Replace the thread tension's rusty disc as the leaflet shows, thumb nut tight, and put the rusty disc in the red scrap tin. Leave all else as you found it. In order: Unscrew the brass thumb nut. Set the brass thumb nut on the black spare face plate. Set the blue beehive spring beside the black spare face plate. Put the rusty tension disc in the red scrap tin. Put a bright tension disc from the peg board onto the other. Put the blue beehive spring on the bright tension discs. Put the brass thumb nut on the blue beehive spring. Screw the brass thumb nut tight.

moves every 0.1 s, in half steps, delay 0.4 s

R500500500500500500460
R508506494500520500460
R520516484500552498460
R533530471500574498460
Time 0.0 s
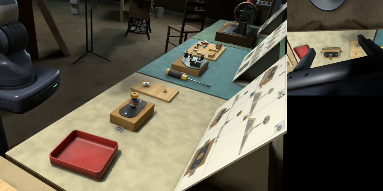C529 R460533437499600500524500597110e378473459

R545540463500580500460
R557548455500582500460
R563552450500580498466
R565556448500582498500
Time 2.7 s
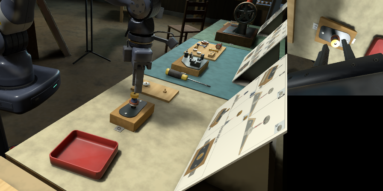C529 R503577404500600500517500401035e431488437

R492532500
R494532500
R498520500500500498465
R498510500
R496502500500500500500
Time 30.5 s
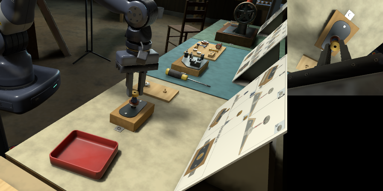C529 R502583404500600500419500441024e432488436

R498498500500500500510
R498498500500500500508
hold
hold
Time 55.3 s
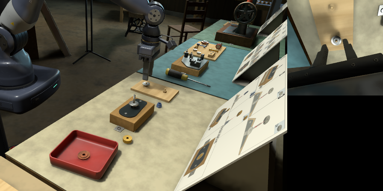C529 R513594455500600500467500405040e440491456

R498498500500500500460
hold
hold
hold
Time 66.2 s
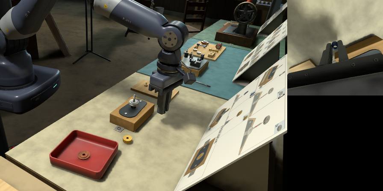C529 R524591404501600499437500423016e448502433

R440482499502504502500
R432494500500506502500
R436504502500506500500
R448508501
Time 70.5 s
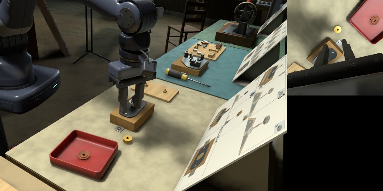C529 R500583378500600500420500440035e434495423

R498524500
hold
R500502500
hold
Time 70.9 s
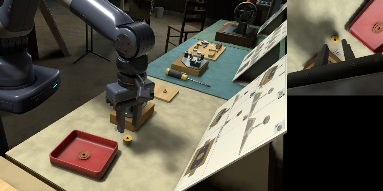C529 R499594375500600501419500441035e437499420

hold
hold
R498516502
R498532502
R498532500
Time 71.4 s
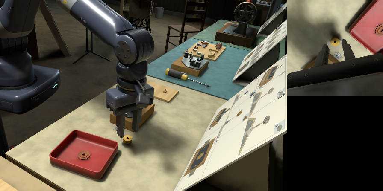C529 R499596375500600500419500441035e438499419

R498520500
R498510500
hold
hold
R498498502498500500465
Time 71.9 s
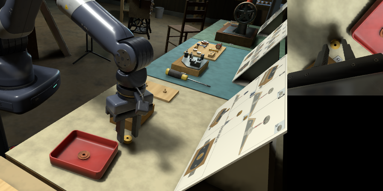C529 R499601375500600500419500441035e439501418

hold
hold
hold
hold
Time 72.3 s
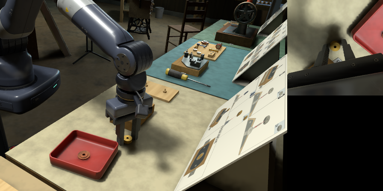C529 R499602375500600500419500441035e439502418

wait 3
R498478500
R498456500
R498436502
R498428504
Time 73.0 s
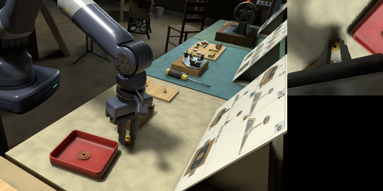C529 R499602375500600500419500441024e439501418

R498430512502498500500
R501438522502496500500
R501452534500494500500
R503464544500492500500
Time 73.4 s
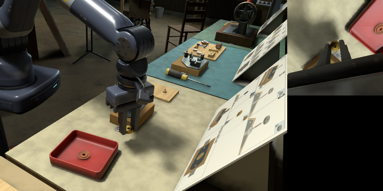C529 R499590375500600499419500441024e436497421

R503476556500488500500
R504486568500486500500
R504494572500486500500
R506500570500486500500
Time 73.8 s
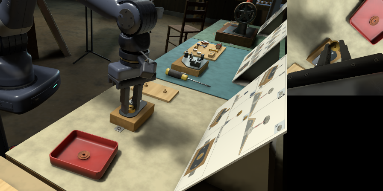C529 R500579382500600500422500438024e433492426

R505506560500488500500
R503508544502492500500
R501512528502496500500
R500512514500498500500
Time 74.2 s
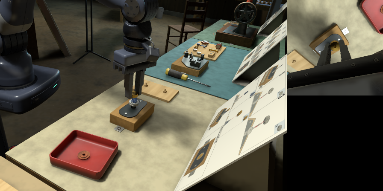C529 R501578397500600499429500430024e431488434

hold
R498500500
hold
hold
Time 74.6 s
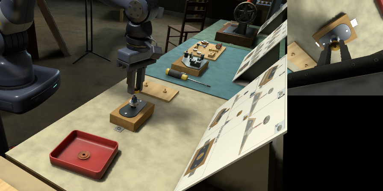C529 R502581404500600500432500427024e431488436

R498502502
R498506502
R498506500
R498504500
R498506500
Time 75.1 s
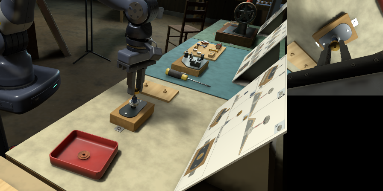C529 R502581404500600500432500427024e431488436

R498506500
R498504500
hold
hold
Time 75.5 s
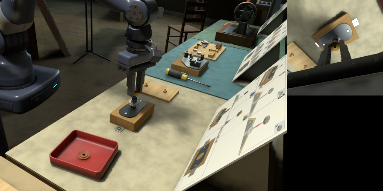C529 R502583404500600500432500427024e432488436

R498502500500548498500
R498502500502598498500
R498500500502618500500
R498500500502618500500
R498500500502620498500
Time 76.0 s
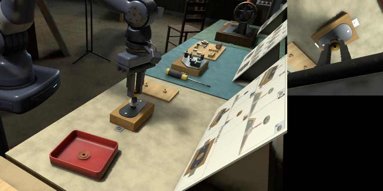C529 R502583404500600500429500430024e431488436

R498500500502618498500
R498500500502618498500
R498500500502618500500
R498500500502618500500
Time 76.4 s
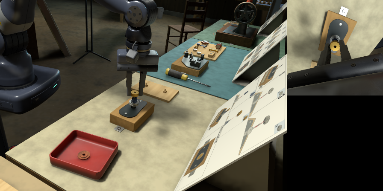C529 R502583404500600500400500510024e432488436

R498500500500616500500
R496500500502618500500
R496500500502618498500
R496500500502618500500
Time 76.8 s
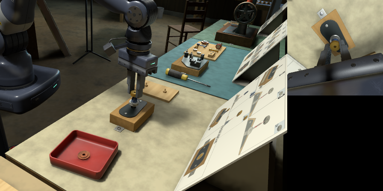C529 R502583404500600500446500584024e432488436

R496498502502616500500
R498498502502618500500
R498498502502618500500
R498498502502620498500
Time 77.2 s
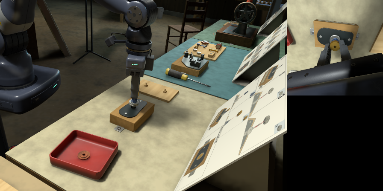C529 R502583404500600500531500595024e432488436

R498498502502616498500
R498498502502616498500
R498498502502616498500
R498498502502618498500
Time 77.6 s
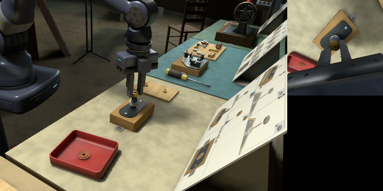C529 R502583404500600500594501534024e432488436

R500498502500618498500
R500498502500618498500
R500498502500610498500
R500498500500568498500
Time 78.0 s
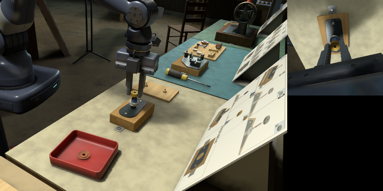C529 R502583404500600500586500449024e432488436

R500496500500526498500
hold
hold
R500498500500498498510
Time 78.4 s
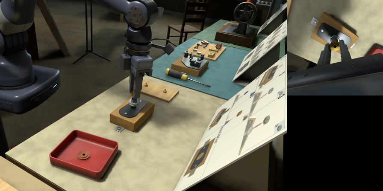C529 R502583404499600500521500402024e432488436

R500498500500500498508
hold
hold
R498498500500490500500
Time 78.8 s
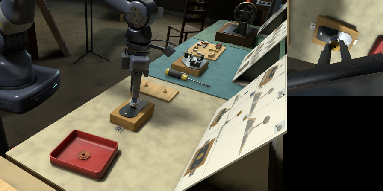C529 R502583404499600500516500401024e432488436

R498498500500450500500
R498498500500406500500
R498500500498386500500
R498500500498382500500
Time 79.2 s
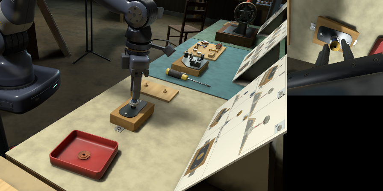C529 R502583404500600500517500402032e432488436

R498498500500382500500
R498498500500384500500
R498498500498382500500
R498498500498382500500
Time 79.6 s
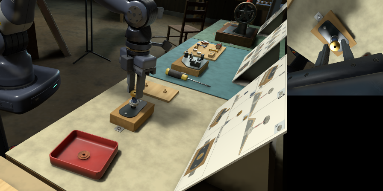C529 R502583404500600500577500436032e432488436

R498500500498380502500
R498500500498382502500
R500498500500382500500
R498498500500384500500
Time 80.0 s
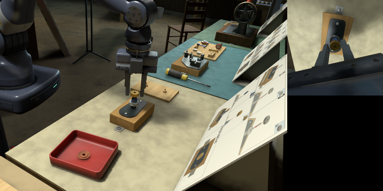C529 R502583404501600500598499519032e431488436

R498500500498382500500
R498500500498382500500
R498498500498384502500
R498498500500382502500
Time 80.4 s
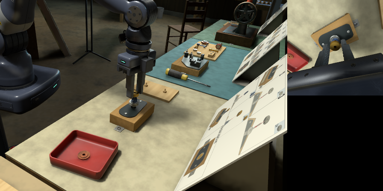C529 R502583404500600500546500589032e432488436

R500498500500382500500
R498500500498384500500
R498498500498384500500
R498498500500384500500
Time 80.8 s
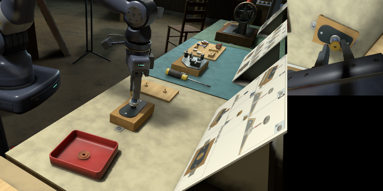C529 R502583404500600500459500591032e432488436

R498498500500382500500
R498500500498382500500
R498500500498384500500
R498498500498390500468
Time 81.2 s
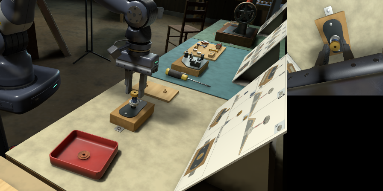C529 R502583404500600500403500526032e432488436

R498498500500432500500
R498498500500476500500
hold
R498500500500508500500
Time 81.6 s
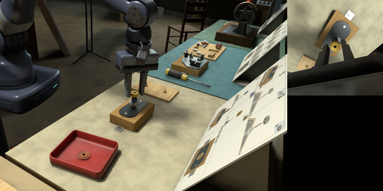C529 R502583404500600500419500442032e432488436

R498500500500550500500
R498500500500594500500
R498500500502614498500
R498500500502618498500
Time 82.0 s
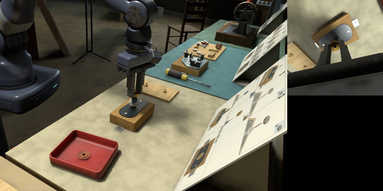C529 R502583404500600500432500427024e432488436

R498500500502620500500
R498500500502618500500
R498500500502618498500
R498500500500616498500
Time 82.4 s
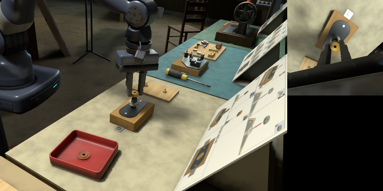C529 R502583404500600500401500487024e432488436

R498500500500618500500
R498500500502616500500
R498500500502618498500
R498500500502618498500
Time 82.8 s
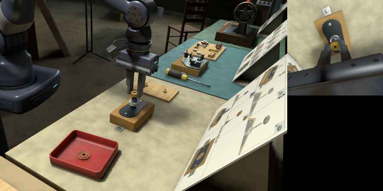C529 R502583404500600500429500570024e432488436

R498500500502616500500
R498500500502618500500
R498500500502618498500
R498500500502616498500
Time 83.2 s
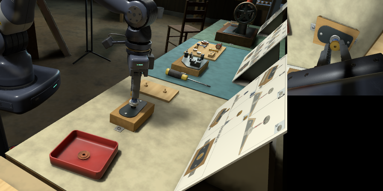C529 R502583404500600500510500600024e431488436

R498500500502616498500
R498500500502618498500
R498500500502616498500
R498500500502618498500
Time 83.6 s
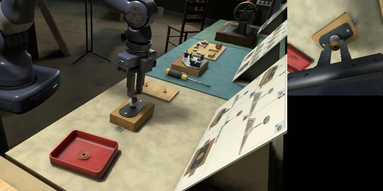C529 R502583404500600499584500554024e432488436

R498500500502618498500
R498500500500618498500
R498500500500616498500
R498500500500610498500
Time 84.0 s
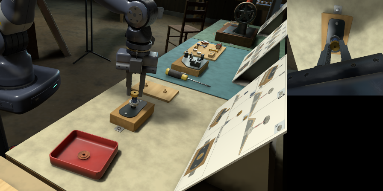C529 R502583404500600500595500469024e432488436

R498500500500566500500
R498500500500522500500
hold
hold
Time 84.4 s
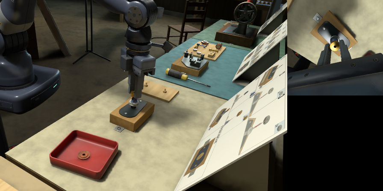C529 R502583404500600500535500406024e432488436

R498500500500500500510
R498500500500500500508
hold
R500498500
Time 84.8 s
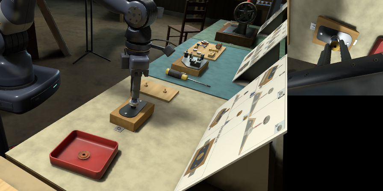C529 R502583404500600500517500401024e432488436

R500498500500492500500
R498498500500450500500
R498498500500406500500
R498498500500386500500
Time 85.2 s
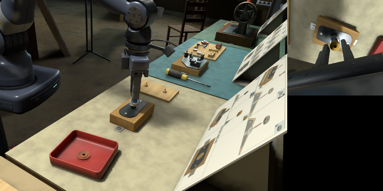C529 R502583404500600500517500401032e432488436

R498500500498382500500
R498500500498384500500
R500498500500382500500
R500498500500382500500
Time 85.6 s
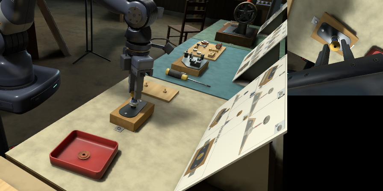C529 R502583404500600500560500420032e432488436

R498500500498384500500
R498498500498382500500
R498498500498382500500
R498498500500380502500
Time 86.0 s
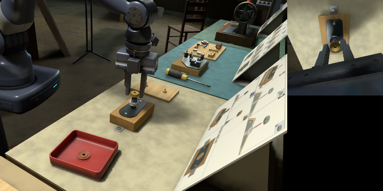C529 R502583404500600500600500497032e432488436

R498498500500382502500
R498500500498382500500
R498500500498382500500
R498498500498382500500
